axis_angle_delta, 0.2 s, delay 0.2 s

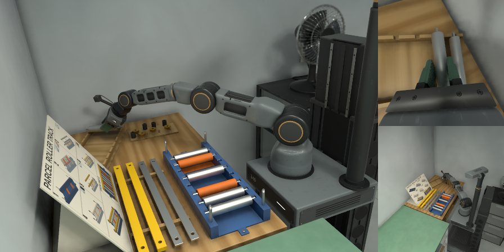R 631 -529 57, 58 -44 -69, -34 -90 28, 27. Base. Camera 691 813 616, -28 -86 -42, -94 34 -8

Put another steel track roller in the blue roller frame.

position: -2.2 4.4 8.6; rotation: -0.32 0.74 0.60 20.7; gripper: 0.0
